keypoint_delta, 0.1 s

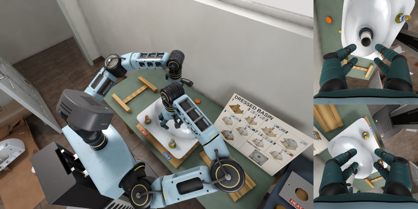R 24 659 364, 0 100 0, -98 0 -22, 38, tips 19 -27 131, 19 27 131, -19 27 131, -19 -27 131. L 49 658 542, 0 100 0, -51 0 -86, 41, tips 19 28 131, 19 -28 131, -19 -28 131, -19 29 131. Base. Camera 1013, -6 81 58, 100 7 0

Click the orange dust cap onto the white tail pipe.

R499500499t500500500i500500500m500500500r500500500 L499500499499499496503499504m500501500r500500500 B504501500
